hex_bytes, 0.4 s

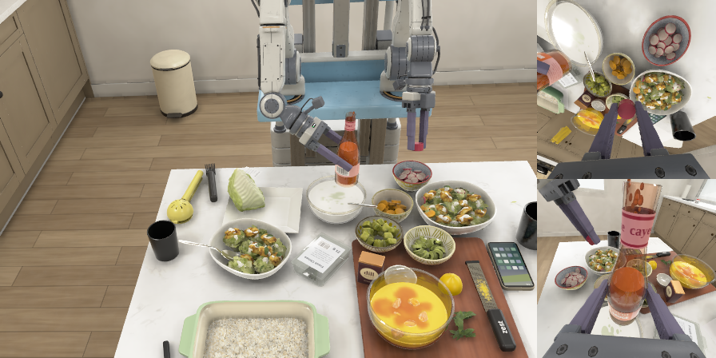R 163 814 1102, 79 50 -35, -39 -3 -92, 62. L 339 809 1142, -3 91 -42, 85 25 47, 30. Camera 1035, -4 62 79, 100 6 0

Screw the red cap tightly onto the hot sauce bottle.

7343C87E5B6882466A5BC800800800800800800AF9
